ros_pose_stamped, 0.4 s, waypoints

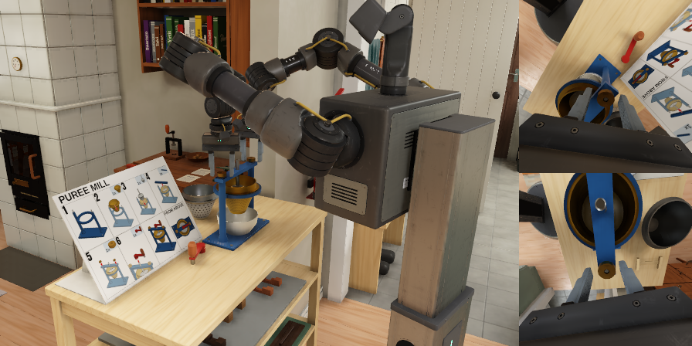R 577 -38 244, 0 0 -100, 90 44 0, 48. L 523 139 244, 0 0 -100, 72 70 0, 48. Base. Camera -493 978 680, 68 -67 -32, -70 -72 1
right_pose: {position: {x: 0.5771, y: -0.0382, z: 0.2442}, orientation: {x: -0.529, y: -0.849, z: 0.001, w: 0.001}}
right_gripper: {position: 0.0479}
left_pose: {position: {x: 0.5231, y: 0.1391, z: 0.2440}, orientation: {x: -0.390, y: -0.921, z: 0.002, w: 0.001}}
left_gripper: {position: 0.0479}
base: {forward: 0.0000, left: 0.0000, turn_left: 0.000}

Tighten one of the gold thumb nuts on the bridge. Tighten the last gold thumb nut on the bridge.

right_pose: {position: {x: 0.5775, y: -0.0383, z: 0.2445}, orientation: {x: -0.098, y: -0.995, z: 0.001, w: 0.001}}
left_pose: {position: {x: 0.5231, y: 0.1382, z: 0.2437}, orientation: {x: 0.059, y: -0.998, z: 0.002, w: 0.000}}
